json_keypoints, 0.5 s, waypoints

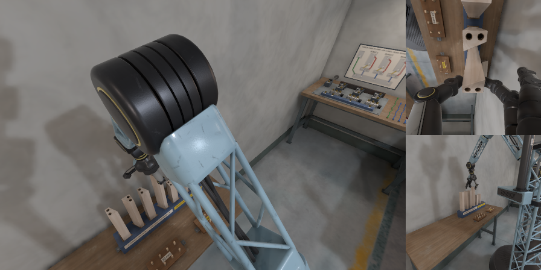R 585 335 328, 15 -16 -98, 82 58 3, 37, tips 0 -33 175, 30 102 174, 0 28 178, -30 99 175. Base. Camera 24 192 1020, 76 -10 -64, -13 -99 0
{"arm": {"points": [566.7, 354.7, 444.8, 561.4, 318.6, 327.0, 608.0, 351.5, 328.6], "thumb": [0.0, -32.5, 175.3], "index": [30.3, 101.8, 173.7], "middle": [0.0, 27.9, 177.9], "ring": [-30.3, 99.1, 175.1]}, "base": [0.0, 0.0, 0.000]}

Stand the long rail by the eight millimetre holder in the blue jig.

{"arm": {"points": [566.9, 354.4, 408.0, 567.5, 322.6, 290.4, 602.1, 347.0, 291.6], "thumb": [0.0, -22.5, 172.3], "index": [30.3, 101.4, 173.9], "middle": [0.0, 10.9, 172.9], "ring": [-30.3, 98.9, 175.2]}, "base": [0.1, 0.0, 0.000]}
